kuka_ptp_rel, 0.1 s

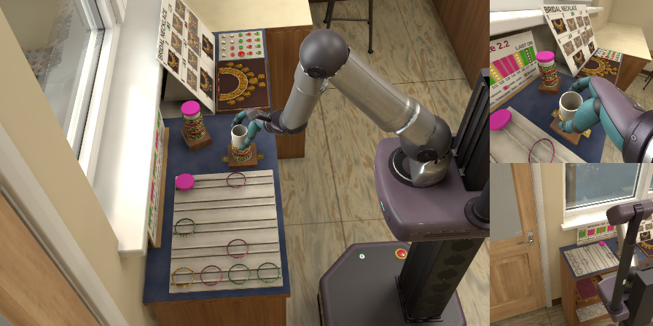R joints 8 45 -22 121 8 -34 63, 510 -252 109, 57 6 -82, 21 -97 7, 68, tips 15 5 125, 23 88 126, 7 89 126, -10 41 65, -21 39 59. Torso joints 767. Base. Camera 451 798 1297, 3 -62 -78, -100 3 -6

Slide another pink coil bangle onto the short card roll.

PTP_REL {A1 0.04, A2 -4.29, A3 -0.02, A4 0.88, A5 -2.00, A6 2.53, A7 -1.02}
GRIP(69.2)
